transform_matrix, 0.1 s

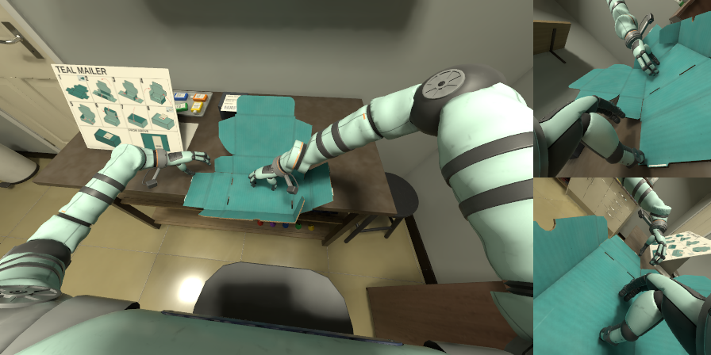R 442 59 15, -1 3 -100, 14 99 3, 56, tips 13 4 104, 17 73 105, 3 73 105. L 487 296 33, 20 -33 -92, -48 79 -38, 58, tips 13 -4 105, 18 -75 106, 4 -75 105. Base. Head 6 50. Camera 132 9 558, 54 6 -84, 10 -99 -1
right matrix: -0.990 0.143 -0.011 0.442 0.142 0.989 0.035 0.059 0.016 0.033 -0.999 0.015; gripper: 0.056; thumb: 0.013 0.004 0.104; index: 0.017 0.073 0.105; middle: 0.003 0.073 0.105
left matrix: -0.854 -0.482 0.195 0.487 -0.520 0.789 -0.328 0.296 0.004 -0.381 -0.924 0.033; gripper: 0.058; thumb: 0.013 -0.004 0.105; index: 0.018 -0.075 0.106; middle: 0.004 -0.075 0.105
base: 0.000 0.000 0.000
head: 0.102 0.875

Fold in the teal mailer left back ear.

right matrix: -0.990 0.142 -0.007 0.440 0.142 0.989 0.036 0.057 0.012 0.034 -0.999 0.005; gripper: 0.055; thumb: 0.013 0.006 0.105; middle: 0.004 0.073 0.105
left matrix: -0.852 -0.485 0.197 0.502 -0.524 0.790 -0.320 0.299 0.000 -0.376 -0.927 0.029; thumb: 0.012 -0.004 0.104
